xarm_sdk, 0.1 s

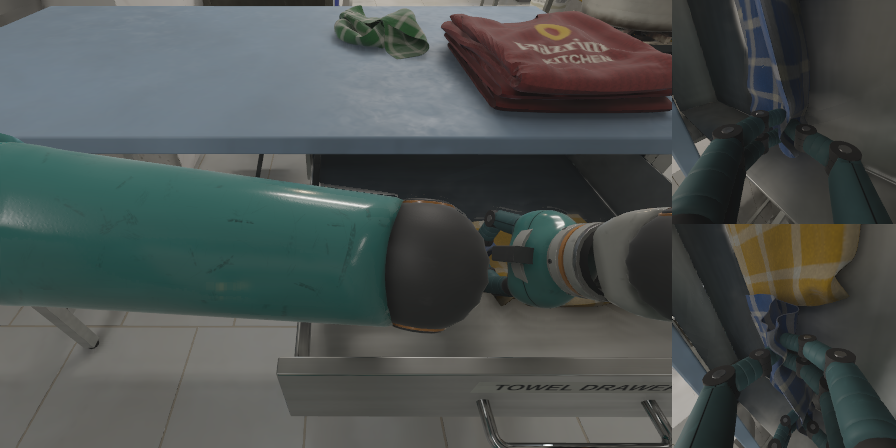R 452 -177 720, 64 15 -75, -77 11 -63, 0, tips 0 -10 144, 12 4 146, -12 3 147. L 453 -31 718, 64 7 -77, -77 9 -63, 0, tips 0 8 145, 12 -5 147, -12 -5 146. Base. Head 0 46. Camera 189 0 1047, 70 0 -72, 0 -100 0
right.set_servo_cartesian([452.2, -177.2, 720.3, -139.8, 10.8, -89.3])
right.set_gripper_position(0)
right.move_thumb(0.0, -9.5, 144.3)
right.move_index(11.5, 3.8, 145.6)
right.move_middle(-11.5, 2.7, 147.3)
left.set_servo_cartesian([452.6, -30.5, 717.6, -140.5, 6.5, -91.3])
left.set_gripper_position(0)
left.move_thumb(0.0, 8.1, 145.2)
left.move_index(11.5, -5.0, 146.7)
left.move_middle(-11.5, -5.1, 146.5)
base.move(0.0, 0.0, 0.0)
head.move(-0.1, 45.8)

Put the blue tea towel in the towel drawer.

right.set_servo_cartesian([447.1, -177.2, 709.2, -140.6, 10.8, -89.5])
right.move_thumb(0.0, 13.3, 131.5)
right.move_index(11.5, -13.0, 136.5)
right.move_middle(-11.5, -18.7, 135.8)
left.set_servo_cartesian([447.6, -30.5, 706.5, -141.0, 6.5, -91.3])
left.move_thumb(0.0, -16.9, 130.6)
left.move_index(11.5, 15.7, 135.8)
left.move_middle(-11.5, 14.2, 136.1)
head.move(-0.1, 45.6)
